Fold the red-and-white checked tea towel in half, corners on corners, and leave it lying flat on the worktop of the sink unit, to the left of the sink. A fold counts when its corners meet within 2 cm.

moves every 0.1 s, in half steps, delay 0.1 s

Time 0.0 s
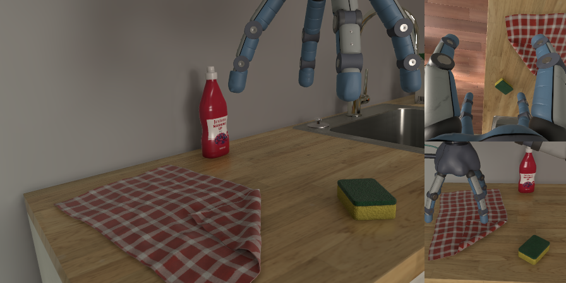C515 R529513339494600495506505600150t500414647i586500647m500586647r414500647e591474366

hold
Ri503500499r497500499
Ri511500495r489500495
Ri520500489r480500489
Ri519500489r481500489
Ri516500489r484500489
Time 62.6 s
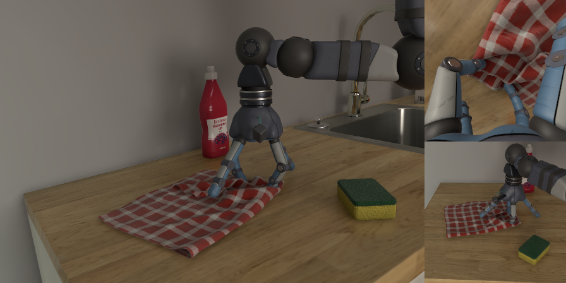C515 R520568410498600496433501574047t500469645i610500633m500531644r393500635e586515398

Rt500503500i494500505r505500503
R500500500500500500500t500501501i493500505m500500501
Ri498500502m500502501r501500500
Ri502500498m500502501r501500501
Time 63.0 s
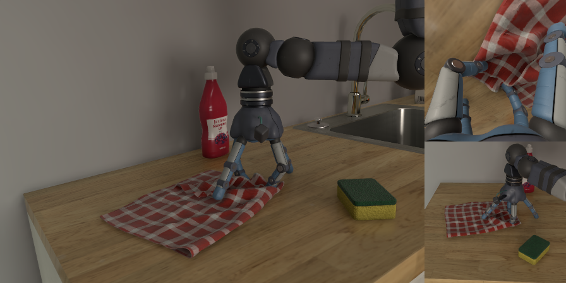C515 R520568410497600495432502574042t500471645i603500638m500529644r398500639e586515398

Rt500499501i503500498m500502501r499500499
Rt500502500m500498500r498500499
R502502500t500506498i498500501m500493498r501500500
R506502502t500507498i498500501m500491498r504500503
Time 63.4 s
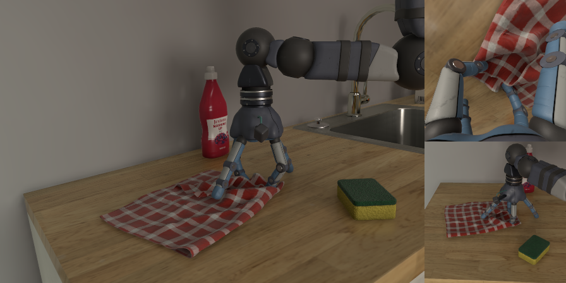C515 R520568410497600495432502574035t500475644i604500638m500526644r398500639e586515398

R510502501t500506499i497500502m500492498r506500503
R510502503t500504500i493500504m500494499r506500504
R512502503t500504499m500496499
R514504503t500504499i494500504m500496499r505500502
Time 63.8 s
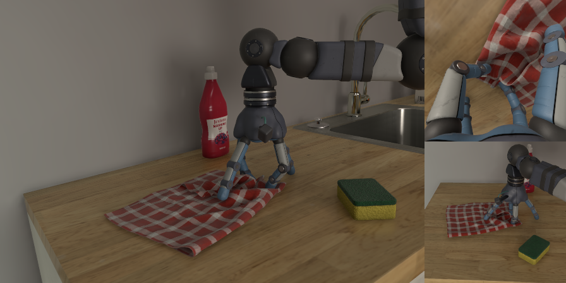C515 R522568411497600495432501574023t500480643i599500641m500519642r403500642e588514397

R514504503i494500503m500496500r502500501
R512504503t500502500m500497500r502499501
Rt500502500i498500501m500497499r503498501
Rt500503500i497500501m500497499
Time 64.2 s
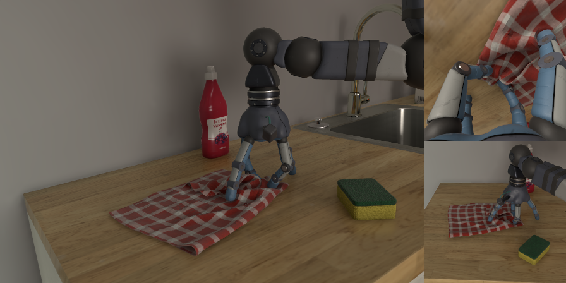C515 R524568411498600497432501573016t500484643i593500644m500515642r409502644e589514397

Rr502498501
Rt500502500m500498500
Ri498500501m500500501
Rt500499501i501500500m500502502r501498500
R502500500500500500500t500497502i503500499m500503502r498498499
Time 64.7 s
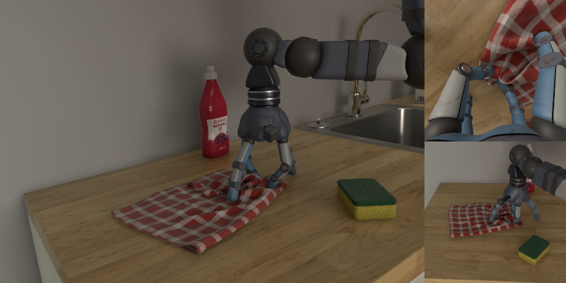C515 R524568412498600497432501573013t500486643i590500645m500515643r409502645e589514397

R504500498502500500500t500492503i512500494m500508503r491498495
R502498498504502500500t500486503i516500491m500513503r486499492
R502498498504502498500t500486502i513500491m500514502r482500489
R500498498t500487502i510500493r484500489
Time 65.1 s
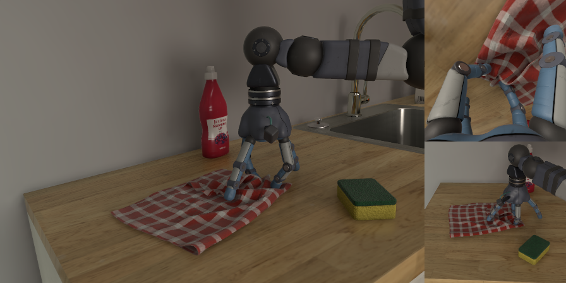C515 R524568411500600500432500574036t500474646i605500637m500526646r396500637e589514397

R500498498502500500500t500491501i509500493m500505501r490500492
R500496500t500494501i507500494
R500494500500500500500r498500498
R500486500500500504500t500500499m500498500
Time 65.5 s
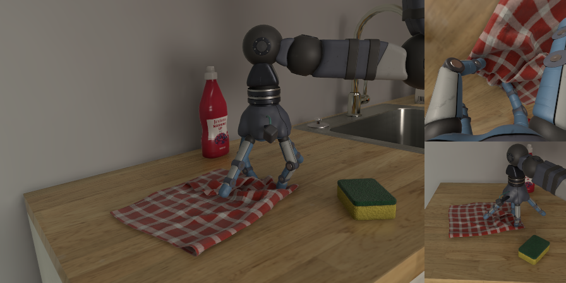C515 R524567411500600501432499574050t500465647i612500631m500531647r388500632e589514397

R500472500503500512500t500506498i501500499m500493498r498500498
R504462500503500518500t500502500i503500497m500500499r497500498
R502454500506500524500m500500499
R502456500506500524500t500500501m500504501
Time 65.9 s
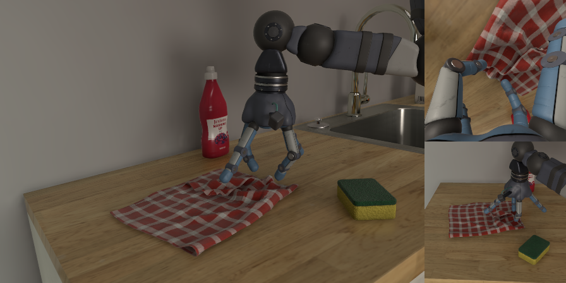C515 R524558411485599504433487573045t500468647i610500633m500529646r387500630e596514396

R502468500505500520500m500502501
R502482500503500514500
R502492500
R500498500500500502500
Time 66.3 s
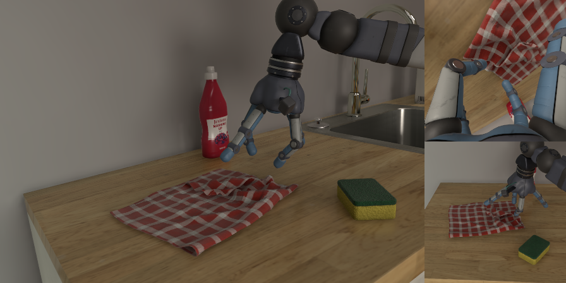C515 R524554411477597506435480573046t500469647i610500633m500531647r386500629e602513394

hold
hold
R490502495498504500500t500504500i504500496m500497500
R479502487494510500500t500507500m500493500
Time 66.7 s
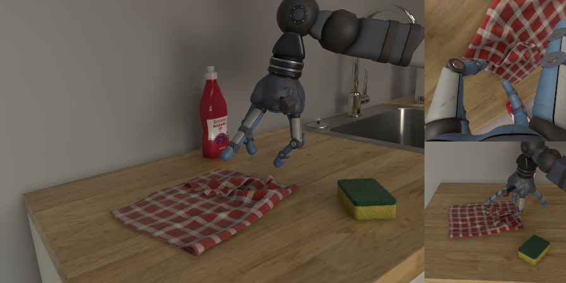C515 R523554410477597505437481575042t500471647i610500633m500529647r386500629e601513395

R475500486492520499500t500505500m500495500
R477502485490530499500t500505500m500495500
R471502484490534499500t500505500m500495500
R469502482490534497500t500503499i504500496m500496499r501500501
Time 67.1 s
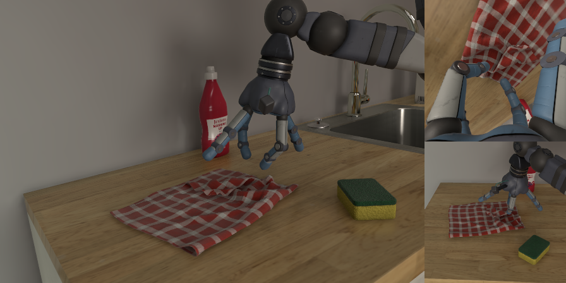C515 R518555407478598503452486587030t500477647i610500633m500524647r386500629e595514397

R465502480490532497500t500506498i501500499m500491497r506500505
R467506480490532497500t500501500i505500496m500499500r499500500
R467508480491534493500t500502499i504500496m500497499r500499500
R467510480493532488500t500498501i505500495m500502501r497500497
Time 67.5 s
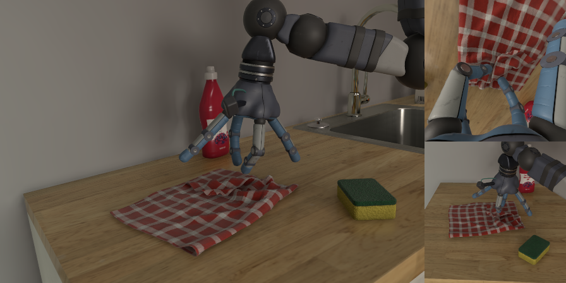C515 R510556403484599502478495597022t500481645i611500633m500519645r387500630e585515398

R467512482493532486500t500499501m500502501
R467516482493532486500i502500498
R467516480495532486500
R469516480497530488500i505500496
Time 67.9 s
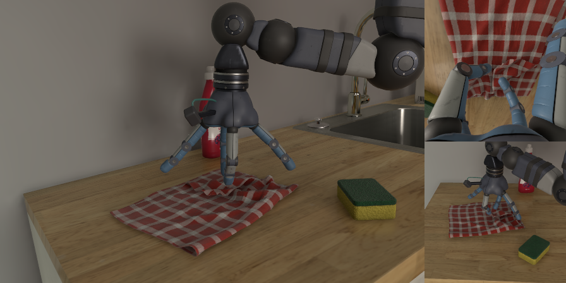C515 R503560398495600500502500600025t500480647i609500634m500520646r386500629e573514398

R473520484499526490500
R479526489499520492500i506500495
R488530495500512496500i503500497
R496528498500504498500
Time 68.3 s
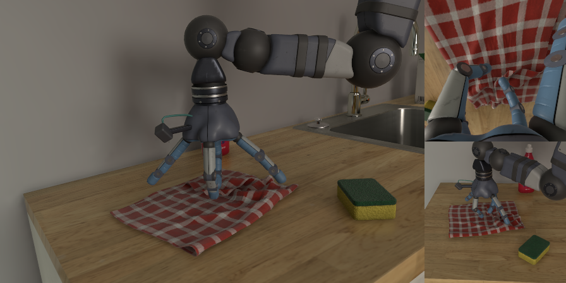C515 R499565396500600501515499599025t500480647i614500630m500520646r385500629e565512398

R502518506
R503506512
R503502518
R503500518
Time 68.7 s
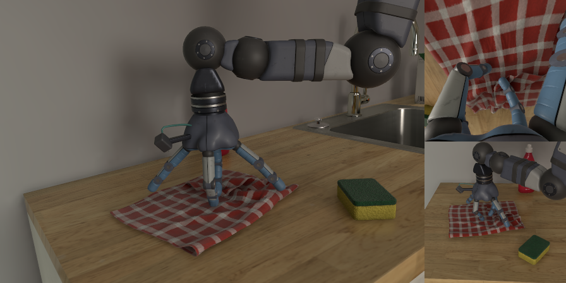C515 R500567398500600500515500599025t500480647i615500629m500520646r385500629e566512398

R503500520
R503500520
hold
R500500504
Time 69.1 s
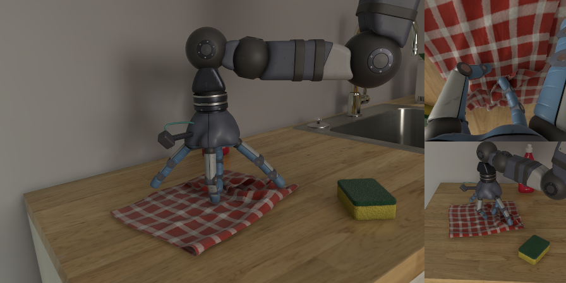C515 R500567402500600500515500599025t500480647i615500629m500520646r385500629e567513399

hold
hold
hold
R500484500
R500470504498500500500
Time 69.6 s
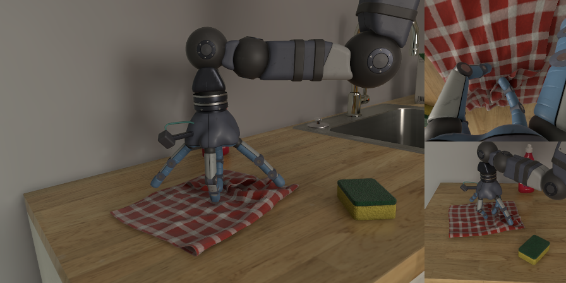C515 R500565402500600500515500599025t500480647i615500629m500520646r385500629e566513399

R501474518
R504486534
R506496538
R506502532
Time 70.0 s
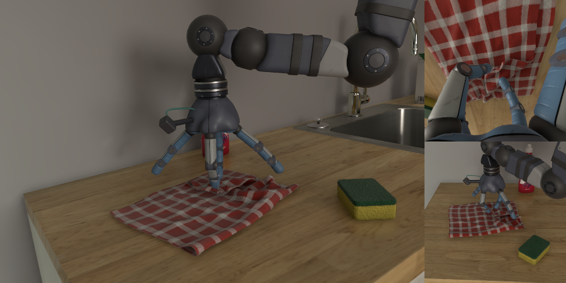C515 R501562408500600499515501599025t500480647i615500629m500520646r385500629e566512400

R503502518
hold
hold
hold
R505508508500500496500
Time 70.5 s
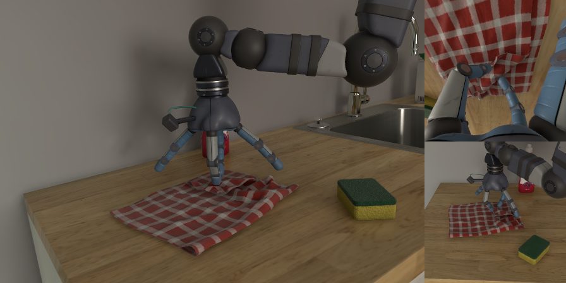C515 R501562410500600500515500599025t500480647i615500629m500520646r385500629e566512401

R509516513500500494500
R507520512500500496500
R504522504
R502514502
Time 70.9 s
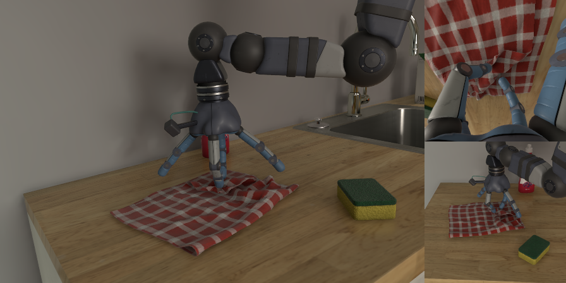C515 R503566412503600499515500599025t500480647i615500629m500520646r385500629e566512401

hold
hold
hold
Rt500504500m500497500
Rt500505500m500496500
